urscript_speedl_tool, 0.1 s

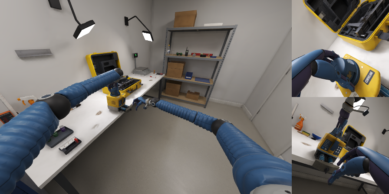R -102 559 799, -60 78 18, -55 -57 62, 30, tips 16 5 144, 15 66 142, 6 35 80, -8 32 71. L -295 437 864, 0 100 1, 78 1 -62, 85, tips 15 3 144, 24 -97 142, 6 -97 142, -11 -90 137. Camera 624, 1 49 87, 100 -1 0

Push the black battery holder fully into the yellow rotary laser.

speedl(in_tool([0.010, -0.010, 0.002, -0.12, 0.15, 0.62]), a=5) # right
rq_move(214) # right
set_thumb([0.002, 0.037, 0.004]) # right
set_index([0.000, 0.000, 0.000]) # right
set_middle([0.000, 0.000, 0.000]) # right
set_ring([0.000, 0.000, 0.000]) # right
speedl(in_tool([0.000, 0.000, 0.000, 0.00, 0.00, 0.00]), a=5) # left
rq_move(101) # left
set_thumb([0.000, 0.000, 0.000]) # left
set_index([0.000, 0.000, 0.000]) # left
set_middle([0.000, 0.000, 0.000]) # left
set_ring([0.000, 0.000, 0.000]) # left
